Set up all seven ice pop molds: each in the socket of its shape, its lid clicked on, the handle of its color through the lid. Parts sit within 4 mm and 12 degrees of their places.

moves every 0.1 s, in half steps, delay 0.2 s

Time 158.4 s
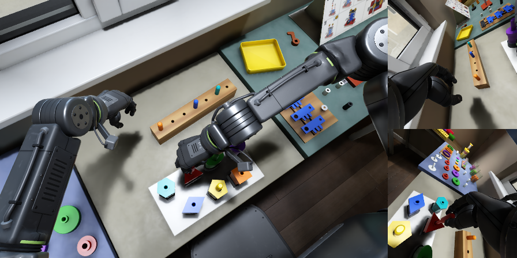C568 R507649285505600500405504470008t512530606i521550606m505550605r492535550l482535545e592588326 L464639313500600500454500411026t512480605i520441605m505441606r492466555l482468550e451591219

R504468502
R510452520
R516446539
R519458552
R518476549
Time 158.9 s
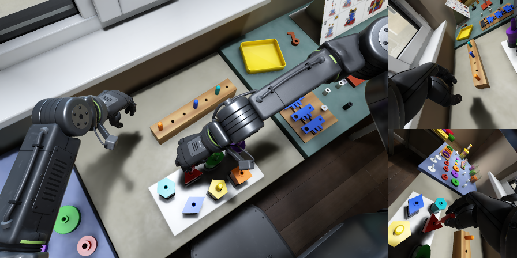C568 R507645286505600500405504470008t512530606i521550606m505550605r492535550l482535545e593586326 L464639313500600500454500411026t512480605i520441605m505441606r492466555l482468550e451591219

R515490534
R509498518
hold
hold
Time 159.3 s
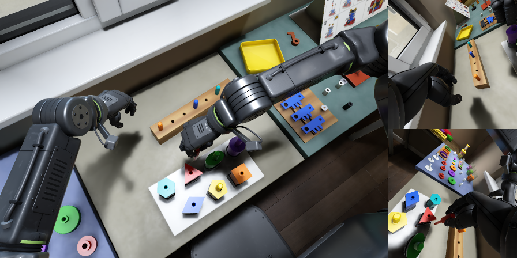C568 R510640294504600499405504470008t512530606i521550606m505550605r492535550l482535545e599586327 L464639313500600500454500411026t512480605i520441605m505441606r492466555l482468550e451591219

hold
R500502491
R495506482e487494496
R491512464
R488518452
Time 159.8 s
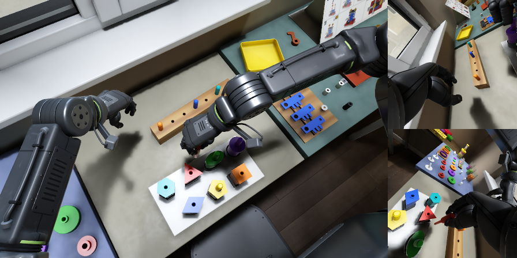C568 R510640294505600500405504470008t512530606i521550606m505550605r492535550l482535545e599586327 L464639313500600500454500411026t512480605i520441605m505441606r492466555l482468550e451591219

R487518449
R489516459
R494514475
R500516487
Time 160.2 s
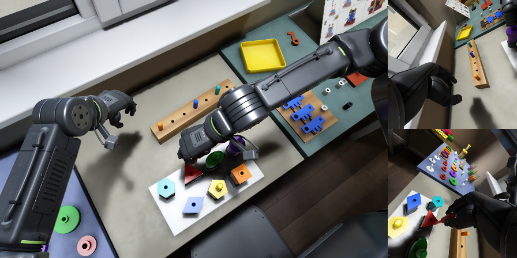C568 R508643288505600500405504470008t512530606i521550606m505550605r492535550l482535545e595585326 L464639313500600500454500411026t512480605i520441605m505441606r492466555l482468550e451591219

R503516495
R504518497
R503518499
R503518499
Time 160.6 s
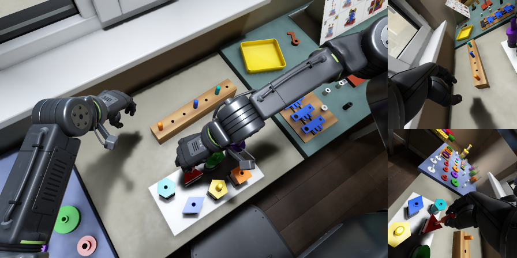C568 R507645285505600500405504470008t512530606i521550606m505550605r492535550l482535545e592586326 L464639313500600500454500411026t512480605i520441605m505441606r492466555l482468550e451591219

R501514498
hold
hold
hold
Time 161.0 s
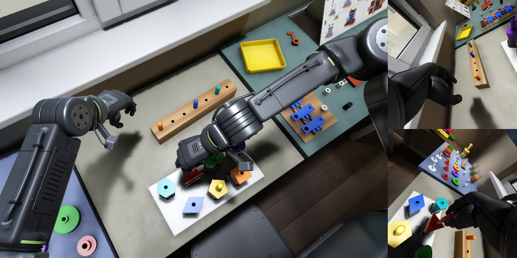C568 R507648285505600499405504470008t512530606i521550606m505550605r492535550l482535545e592588326 L464639313500600500454500411026t512480605i520441605m505441606r492466555l482468550e451591219

hold
R503512499
R503526499
R503546499e492522503
R503556499e490524502
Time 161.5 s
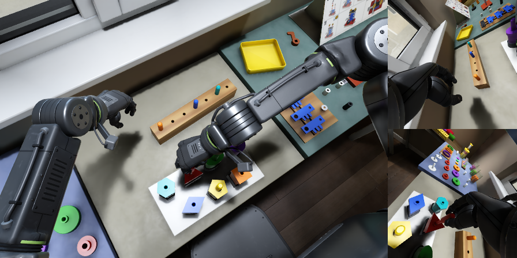C568 R507649285505600500405504470008t512530606i521550606m505550605r492535550l482535545e592588326 L464639313500600500454500411026t512480605i520441605m505441606r492466555l482468550e451591219

R503552499
R503540499t502509497i498495498m500498499
R503524499t501503500i499498500m500499500
Rt500499500i500501500m500501500
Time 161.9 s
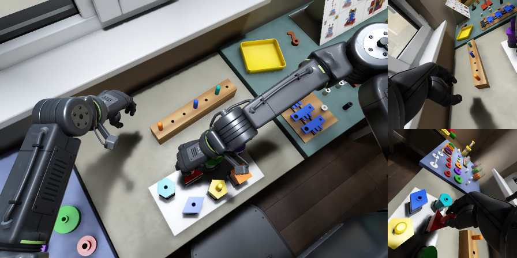C568 R507657285505600500405504470008t512530606i521550606m505550605r492535550l482535545e590591326 L464639313500600500454500411026t512480605i520441605m505441606r492466555l482468550e451591219

Rt500498500m500501500
Ri500502500m500502500
Rt500498500i500502500m500503500
Rt500494499i500505499m500506500r500500501l500500501
